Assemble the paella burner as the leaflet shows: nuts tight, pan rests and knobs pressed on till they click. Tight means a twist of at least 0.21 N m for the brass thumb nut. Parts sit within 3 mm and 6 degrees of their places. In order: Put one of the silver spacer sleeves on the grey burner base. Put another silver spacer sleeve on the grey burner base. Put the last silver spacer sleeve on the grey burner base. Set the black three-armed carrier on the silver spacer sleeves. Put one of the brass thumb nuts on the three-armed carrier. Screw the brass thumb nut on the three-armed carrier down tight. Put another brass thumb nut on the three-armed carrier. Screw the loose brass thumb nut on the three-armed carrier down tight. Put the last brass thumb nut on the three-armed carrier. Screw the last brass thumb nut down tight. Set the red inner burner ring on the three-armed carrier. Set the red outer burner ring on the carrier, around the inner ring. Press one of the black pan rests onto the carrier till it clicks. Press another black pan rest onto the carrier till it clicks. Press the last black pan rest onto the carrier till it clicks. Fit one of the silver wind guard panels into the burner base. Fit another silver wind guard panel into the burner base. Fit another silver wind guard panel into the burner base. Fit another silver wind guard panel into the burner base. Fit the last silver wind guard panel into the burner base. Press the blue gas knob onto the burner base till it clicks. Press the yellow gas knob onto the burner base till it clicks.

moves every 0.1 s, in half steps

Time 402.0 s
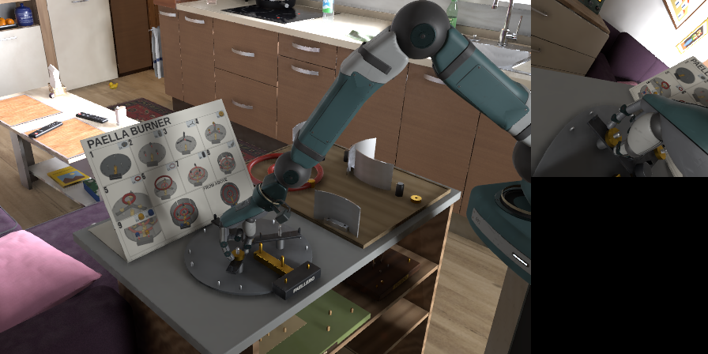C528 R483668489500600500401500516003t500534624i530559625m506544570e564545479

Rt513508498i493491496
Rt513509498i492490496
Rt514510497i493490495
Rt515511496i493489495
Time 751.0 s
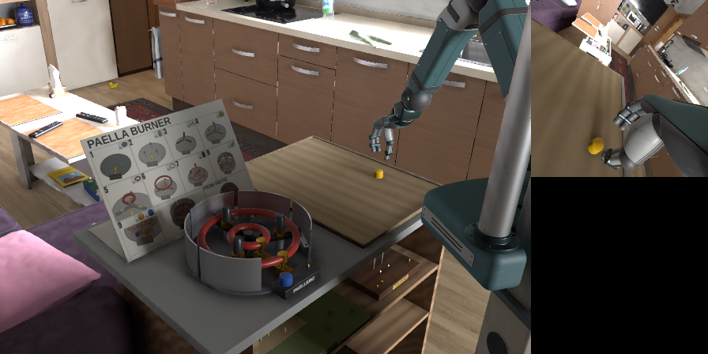C528 R587663605500600500469500595045t515517624i524577625m507577625e614536533

R502566499
R500556500
R500542500
R500530500
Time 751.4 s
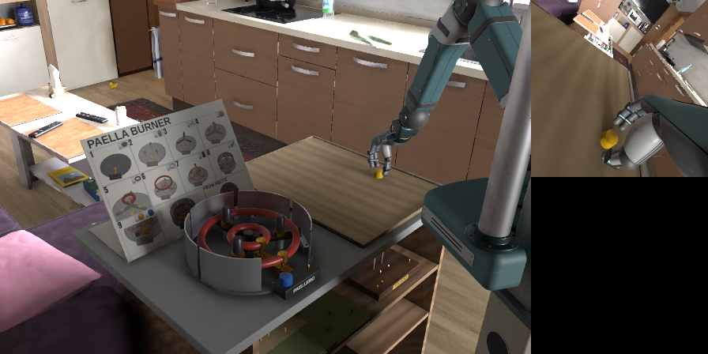C528 R587675605500600500469500595045t515517624i524577625m507577625e612544540

R500516500
hold
hold
Rt500505500i500495500m500495500
hold
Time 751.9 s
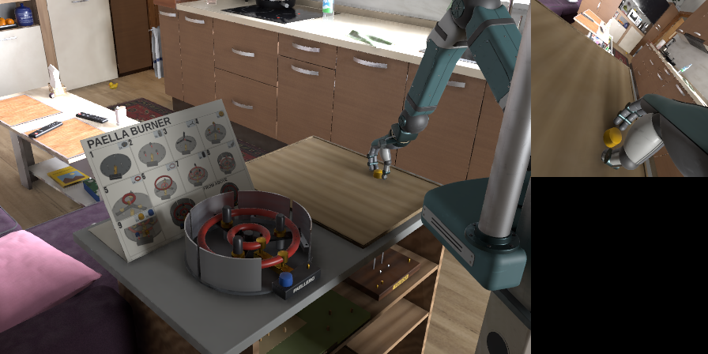C528 R587677605500600500469500595043t515518624i524576625m507576625e611545541

Rt500505500i500495500m500495500
Rt500504500i500495500m500495500
Rt500503500i500495500m500495500
Rt500503500i500495500m500495500
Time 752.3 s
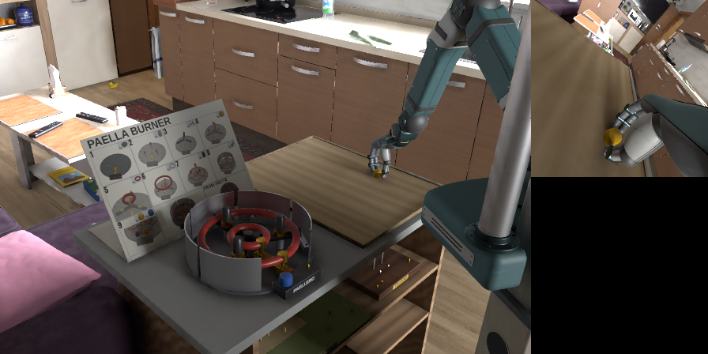C528 R587677605500600500469500595031t515523624i524569625m507569625e611545541

Rt500504500i500495500m500495500
Rt500504500i500495500m500495500
Rt500504500i500495500m500495500
Rt500501500i500499500m500499500
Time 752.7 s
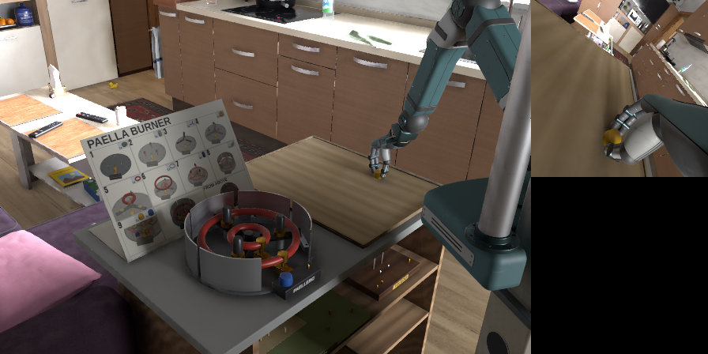C528 R587677605500600500469500595023t515526625i524564626m507564626e611545541

Rt501508498i499497498m499497498
Rt501516496i499493498m499494497
Rt502520494i498491497m499491496
hold
